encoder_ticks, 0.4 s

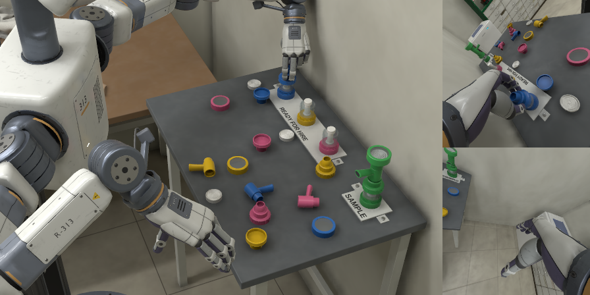R joints 117 88 -85 135 86 -86 47, 401 -330 318, 0 0 -100, 100 0 0, 96, tips 15 -12 123, 21 106 124, 4 106 125, -13 107 122, -28 104 102. L joints 80 65 -94 45 133 -88 -108, 514 547 86, 0 -1 -100, -13 99 -1, 28, tips 16 -24 124, 24 -67 125, 6 -67 125, -10 -43 56, -22 -42 51. Torso joints 736. Base. Camera 561 -1046 1186, -11 74 -66, 99 14 -1
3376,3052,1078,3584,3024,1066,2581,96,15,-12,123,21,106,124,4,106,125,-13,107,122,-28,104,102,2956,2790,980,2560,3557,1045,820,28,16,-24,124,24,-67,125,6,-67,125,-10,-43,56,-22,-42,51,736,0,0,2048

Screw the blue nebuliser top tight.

3375,3052,1078,3584,3024,1066,2581,96,15,-12,123,21,106,124,4,106,125,-13,107,122,-28,104,102,2957,2788,980,2559,3552,1043,821,13,15,-45,118,23,-56,122,5,-57,122,-10,-43,56,-22,-42,50,736,0,0,2048
